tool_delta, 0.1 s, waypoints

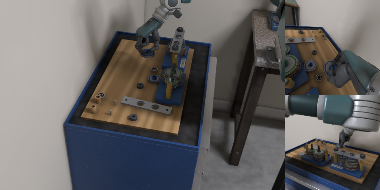R 44 741 1198, 5 98 -19, -92 -3 -38, 7, tips 19 31 107, 18 61 109, 7 44 63, -10 42 56, -22 41 51. Base. Camera 831, 2 62 78, 100 -3 0

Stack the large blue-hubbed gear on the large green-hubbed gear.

R554487489501500500493t502522486i505478485m500500500r500502499l501499502 B499499500
